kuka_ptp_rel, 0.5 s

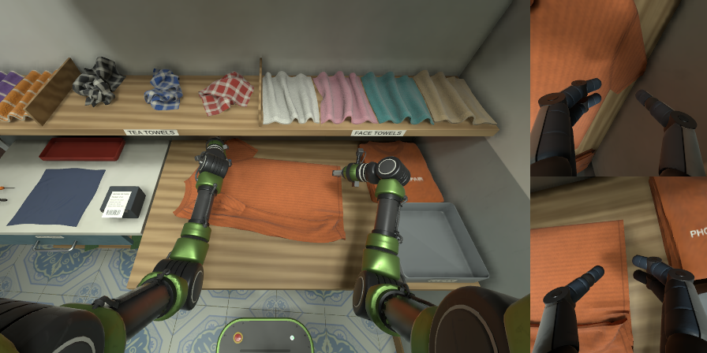R joints 19 13 91 46 -84 70, 648 -313 145, 52 -6 -85, -12 -99 0, 40, tips 0 -29 145, 12 27 146, -12 28 146. L joints -7 17 78 -32 -27 -133, 753 164 149, 56 -7 -83, 81 28 52, 48, tips 0 33 145, 12 -32 146, -12 -32 146. Torso joints 706. Base. Head 0 54. Camera 107 -1 901, 58 0 -82, 0 -100 0

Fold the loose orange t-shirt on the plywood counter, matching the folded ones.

R: PTP_REL {A1 0.04, A2 -0.01, A3 -0.73, A4 0.06, A5 0.47, A6 -0.55}
L: PTP_REL {A1 0.02, A2 0.07, A3 -0.96, A4 -0.87, A5 0.75, A6 0.98}
L: GRIP(47.9)
SET_torso({t1 -17.3})
